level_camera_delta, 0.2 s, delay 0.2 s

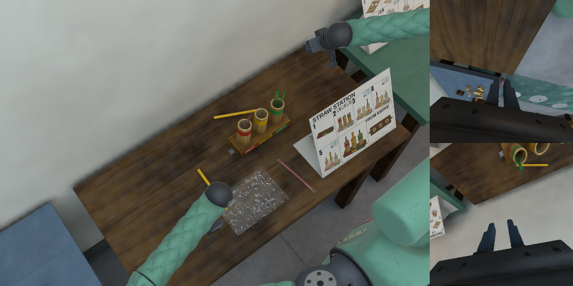R 355 1430 1197, -23 84 49, -91 0 -42, 26. L -66 1626 553, -36 89 -28, 62 1 -78, 10. Base. Camera 1876, 0 87 48, 100 0 0

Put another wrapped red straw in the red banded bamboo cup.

R500501501500500500500 L536445594523494478490 B500500500
